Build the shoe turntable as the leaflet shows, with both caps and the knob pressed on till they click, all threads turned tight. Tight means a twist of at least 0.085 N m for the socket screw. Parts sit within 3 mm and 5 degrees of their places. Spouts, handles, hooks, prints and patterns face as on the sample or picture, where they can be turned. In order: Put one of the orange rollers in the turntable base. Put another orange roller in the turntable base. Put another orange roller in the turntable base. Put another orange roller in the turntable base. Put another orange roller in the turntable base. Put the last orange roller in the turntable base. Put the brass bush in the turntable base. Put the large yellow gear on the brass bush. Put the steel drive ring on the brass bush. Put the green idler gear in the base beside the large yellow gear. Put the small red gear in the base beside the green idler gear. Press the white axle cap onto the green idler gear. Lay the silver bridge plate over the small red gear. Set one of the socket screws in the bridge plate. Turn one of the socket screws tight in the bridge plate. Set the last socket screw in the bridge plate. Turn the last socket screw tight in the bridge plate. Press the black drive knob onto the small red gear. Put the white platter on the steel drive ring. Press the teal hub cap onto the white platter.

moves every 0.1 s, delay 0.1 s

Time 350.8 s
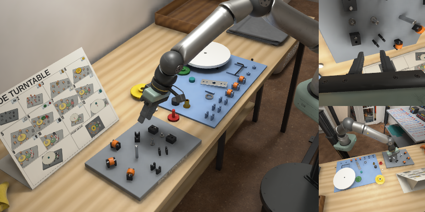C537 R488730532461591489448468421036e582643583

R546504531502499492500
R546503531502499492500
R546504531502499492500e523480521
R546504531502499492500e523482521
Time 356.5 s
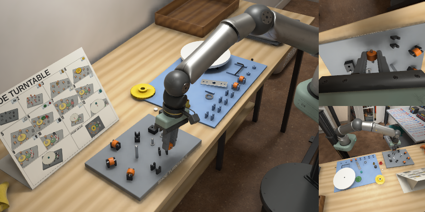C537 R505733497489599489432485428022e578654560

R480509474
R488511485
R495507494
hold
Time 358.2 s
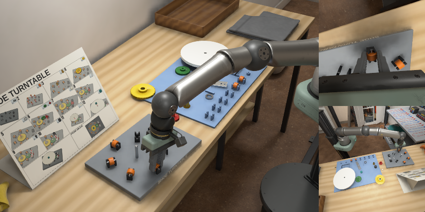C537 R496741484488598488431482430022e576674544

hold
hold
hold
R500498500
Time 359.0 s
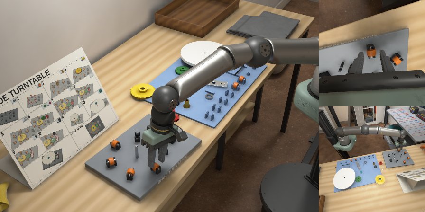C537 R497736485488598488431482429036e577672545

R526487538500499498500
R531496541501498497500
R532501543501498497500
R532502544500498497500
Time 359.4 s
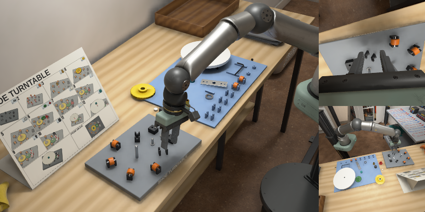C537 R508731502490599488433485428036e579651564

R531502544500497496500e515473539
R531502544501497496500e515478537
R532502543501498496500e518479534
R532502543500497496500e519480531
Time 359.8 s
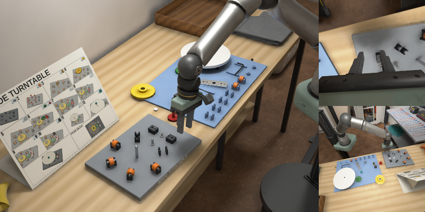C537 R522732522495599488435488425036e586638582

R531502543500497496500e520481530
R531502543501498496500e521483529
R531502543501498496500e522485527
R531502543500497497500e524486526
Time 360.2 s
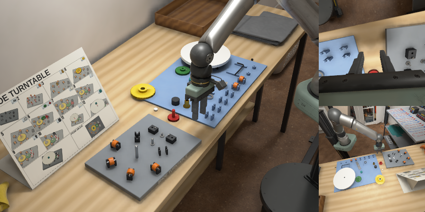C537 R535733541501599489437492423036e595630595

R531502543500497497500e525486525
R531501543501497496500e525487523
R531501543500498496500e525489521
R531502543500498496500e526489520
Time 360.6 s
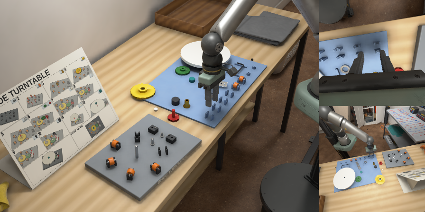C537 R549733560506599489440495420036e606623606

R531502544501498497500e527490519
R531502543500498497500
R531501543500498497500
R531502543500498497500
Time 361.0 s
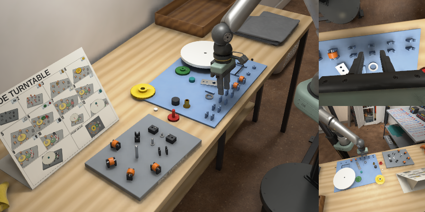C537 R562734580510599489442497418036e618619615

R530504541500498497500e524495513
R527506538500498497500e520498513
R520509528e512501510
R512511517e503503508
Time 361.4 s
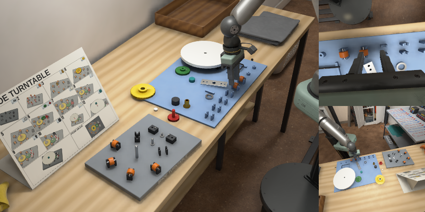C537 R574736597514598490445499417036e628616621

R505509507e499503505
hold
R500500500
hold
R500500500
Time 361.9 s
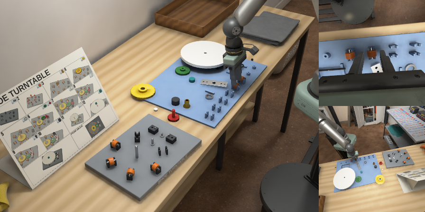C537 R576739600514598490445499417036e629617623

R500505500
R500511500
R500512500
R500510500
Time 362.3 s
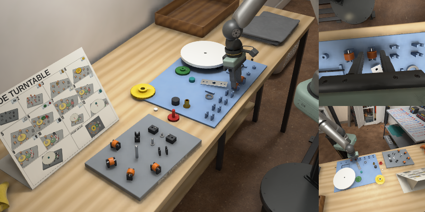C537 R576742600514598490445499417036e628618624

R500506500
hold
hold
R500500500501500500464
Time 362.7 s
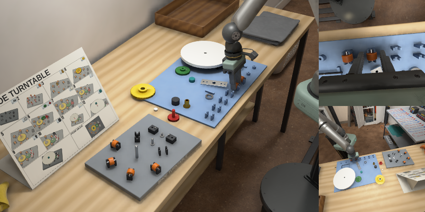C537 R576744600514598490445499417036e626619625

hold
hold
hold
R500499500
R500489500
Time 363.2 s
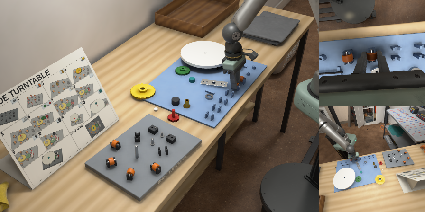C537 R576744600514599491445500417022e626619624

R498477499
R486474489500503501500e507492492
R471477478500507501500
R462486470500510502500
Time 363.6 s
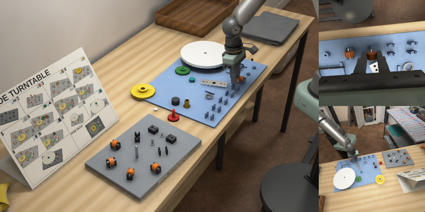C537 R573736598513599491443500418022e629616621

R458494466500511503500
R456499465500512503500e468512491
R455500465500512503500
R455501466499513503500
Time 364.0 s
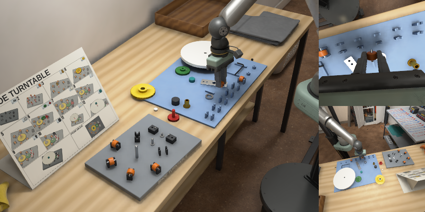C537 R556732584509599489431498428022e618619616

R455500465499514503500
R456500465499514504500e471515482
R456500465499514504500e472516482
R456501466499514503500e472517479
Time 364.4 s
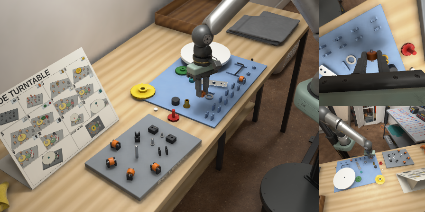C537 R537733568502599487417494444022e604625608

R455501465499514503500e472518476
R455501465498514504500e474519475
R455500466498514504500e475521474
R455500466498513503500e475524473
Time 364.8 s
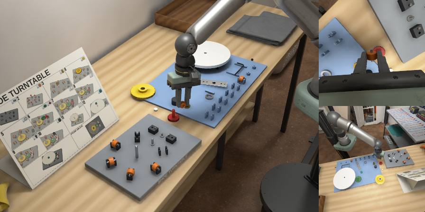C537 R517733552495599485408490463022e592634598

R456500465498513503500e475526471
R456501465497512503500
R456501466497512503500
R457502467498511502500
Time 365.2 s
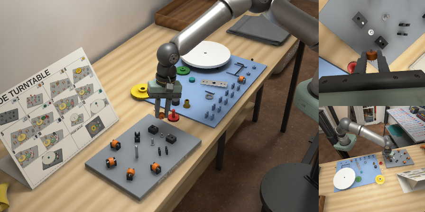C537 R498733536489598483403486482022e581646585

R459504469498509502500
R469509478499506502500
R482512487499503502500
R492508495
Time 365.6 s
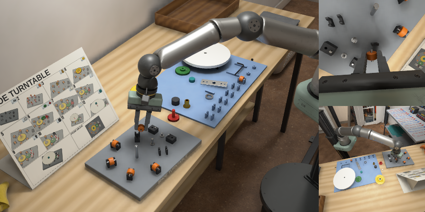C537 R482735523485597482401484496022e573663569

R497503499
R499500500500500500500
hold
hold
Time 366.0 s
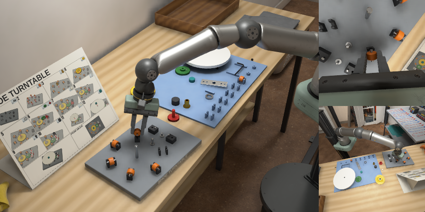C537 R480737521483597482402482497022e572667567

R500505501
R500509501
R500510501
R500507500
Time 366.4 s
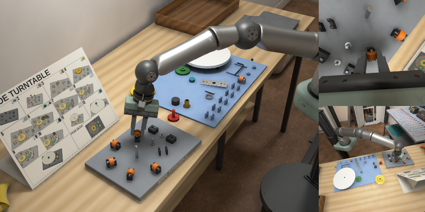C537 R480739521483597482402483497022e572668567

R500504500
hold
hold
R500500500501500500514
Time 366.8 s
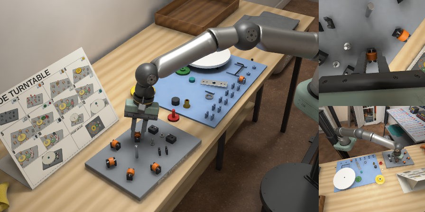C537 R480742521483597482402482497022e571669567

hold
R500500500500500500500
hold
R500498500
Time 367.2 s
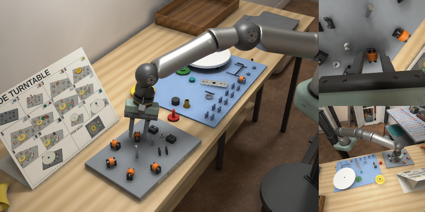C537 R480742521483597483402483497036e571669567

R500488500
R503477503500499500500
R517475514501496500500e510466521
R531481526503493500500e517452535
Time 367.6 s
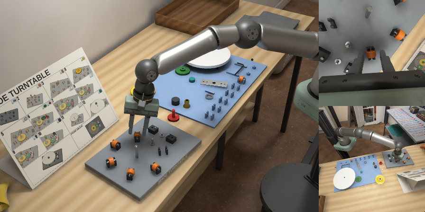C537 R480736522483597482402482496036e572666567

R540489534503492500500
R543497535503491499500
R544501537504490499500
R544502536504489499500e526469530
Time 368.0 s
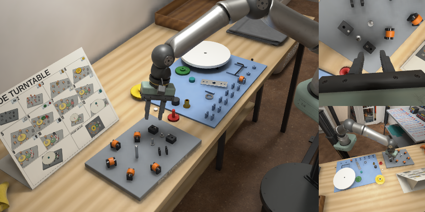C537 R496731536485598485403482484036e581645583

R544502536504488498500
R543502537504488498500
R544502535503488498500
R544502536503487498500e527479523
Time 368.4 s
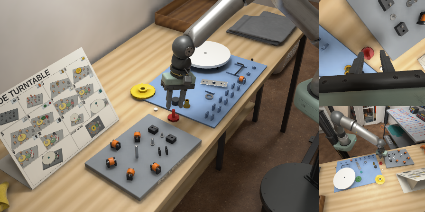C537 R514732552488599488407485467036e593632595

R543502536504487498500e528481522
R543502536504488498500e529482519
R543502536503488498500
R543502537503487498500
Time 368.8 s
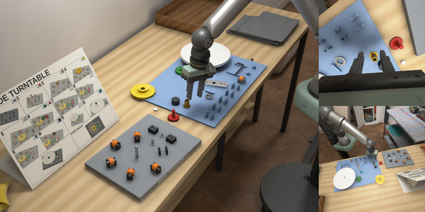C537 R533733568492599492415489449036e606622604

R543502536503487498500
R543502535503488498500e531487511
R543502536503489498500e532488511
R543502537503489498500e532488508
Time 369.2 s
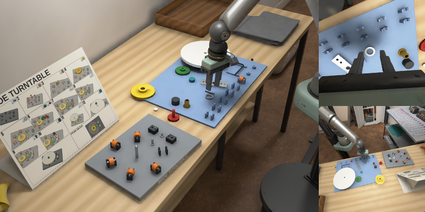C537 R552733585495600495426493433036e620615610

R543502536503489497500e532488505
R543502535502490497500e531490502
R541503534502491498500e529491501
R538506532502492498500
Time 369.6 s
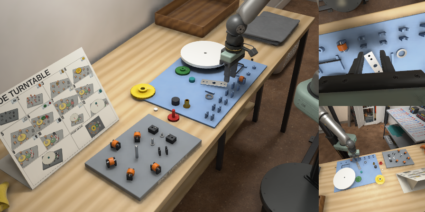C537 R571734601498600498438498422036e634611613

R528510523501495499500
R517512514500498499500
R507508506500499499500
hold
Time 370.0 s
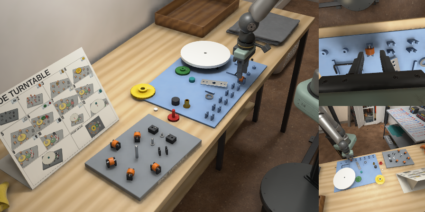C537 R583738612500600499445499417036e640609614

hold
hold
hold
hold
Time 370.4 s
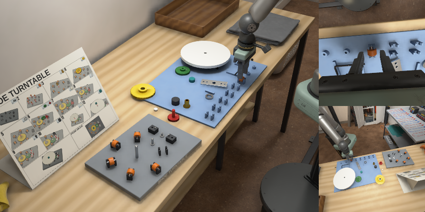C537 R584739612500600500445500416036e640610615

hold
hold
hold
hold
